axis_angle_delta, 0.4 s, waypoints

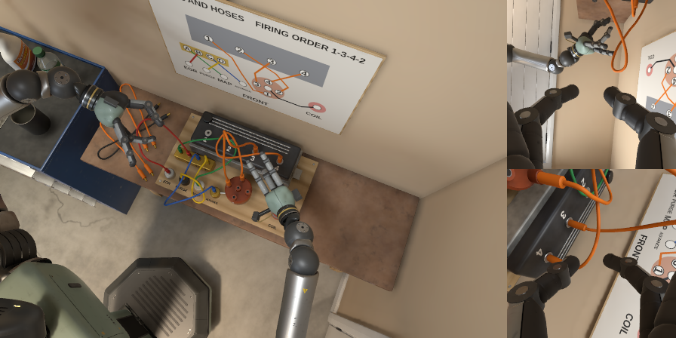R 706 -67 249, 38 81 -45, -6 51 86, 25, tips 0 -22 145, 23 101 131, 0 21 146, -23 103 129. L 545 196 446, 34 -84 -42, 93 38 -1, 27, tips 0 23 145, 23 -100 132, 0 -22 146, -23 -102 130. Base. Camera 459 -249 1309, 21 21 -96, 70 -72 0

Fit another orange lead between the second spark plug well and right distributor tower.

right position: 3.2 2.2 -1.1; rotation: 0.75 0.61 -0.25 14.6; gripper: 2.5; thumb: 0.0 0.0 0.0; index: 0.0 0.4 -0.4; middle: 0.0 0.0 0.0; ring: 0.0 0.0 0.0
left position: 0.0 0.0 0.0; rotation: 0.58 -0.56 -0.59 0.1; gripper: 2.7; thumb: 0.0 0.0 0.0; index: 0.0 -0.4 -0.3; middle: 0.0 -0.1 0.0; ring: 0.0 0.0 0.0
base: 0.0 0.0 0.0
